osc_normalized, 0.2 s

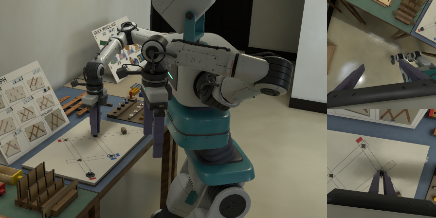R 384 -266 43, 0 0 -100, -55 -83 0, 13. L 282 403 321, 0 0 -100, 0 -100 0, 128. Base. Camera 530 1625 942, -20 -90 -39, -98 20 4

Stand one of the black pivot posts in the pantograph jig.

[0.000, 0.002, -0.021, 0.000, 0.000, 0.000, 1.00, 0.000, 0.000, 0.000, 0.000, 0.000, 0.000, -1.00, 0.000, 0.000, 0.000]
